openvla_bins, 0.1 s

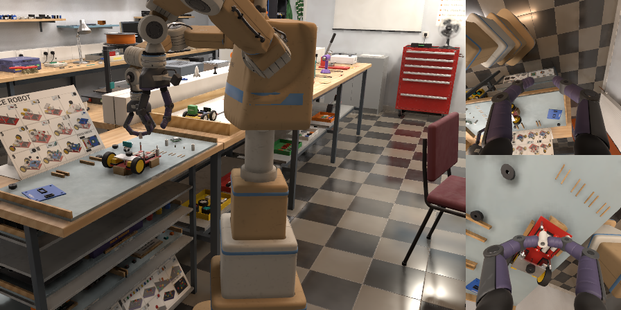R -359 -73 1721, -1 95 32, 100 -2 7, 8, tips 0 -13 129, 0 12 129. L -195 -78 1128, -2 95 32, -58 25 -77, 31, tips 0 24 146, 0 -23 147. Base. Camera 588, 2 -95 -32

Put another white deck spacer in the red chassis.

128 128 128 128 129 128 0 128 128 128 128 128 128 128 128 128 128 128 128 62 128 128 128 128 128 128 128 128 128
